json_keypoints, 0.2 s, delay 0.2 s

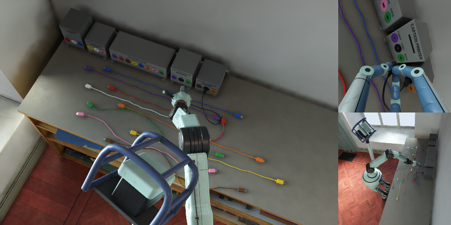R 659 311 910, 77 21 -60, 52 -75 41, 5, tips 0 -14 146, 1 1 140, -12 11 147. Base. Camera -192 58 2512, 40 15 -90, 36 -93 0
{"arm": {"points": [565.8, 286.1, 981.4, 652.2, 320.3, 904.5, 665.3, 301.4, 914.9], "thumb": [0.0, -13.9, 146.3], "index": [1.2, 1.2, 140.2], "middle": [-12.1, 10.6, 147.1]}, "base": [0.0, 0.0, 0.000]}

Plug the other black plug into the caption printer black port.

{"arm": {"points": [571.9, 343.8, 968.3, 665.0, 356.5, 892.2, 673.7, 330.9, 904.4], "thumb": [0.0, 7.7, 133.3], "index": [-12.9, -7.3, 128.6], "middle": [15.4, -9.3, 125.1]}, "base": [0.0, -0.1, 0.000]}
